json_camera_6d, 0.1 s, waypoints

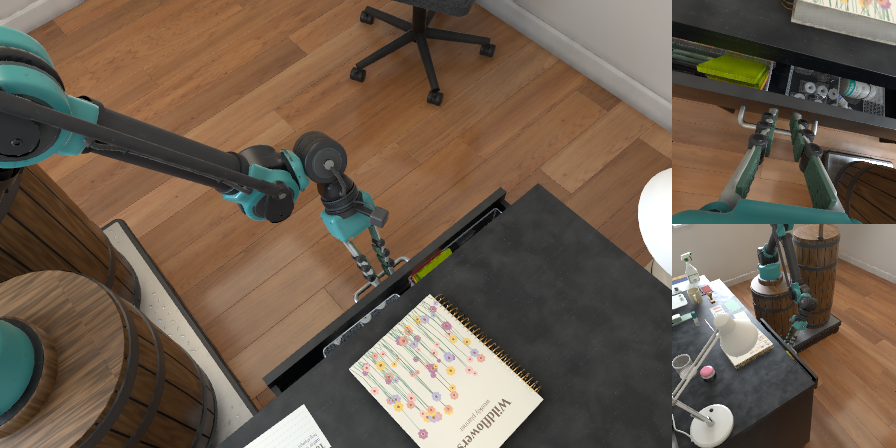R 81 88 1018, 42 77 48, -78 58 -24, 20. Camera 1004, -9 -48 -87
{"arm": {"position": [0.081, 0.088, 1.018], "rotation": [0.468, 0.274, -0.840, -0.776, 0.582, -0.243], "gripper": 0.020}}

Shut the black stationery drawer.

{"arm": {"position": [0.100, 0.110, 1.004], "rotation": [0.470, 0.281, -0.837, -0.777, 0.581, -0.242], "gripper": 0.020}}
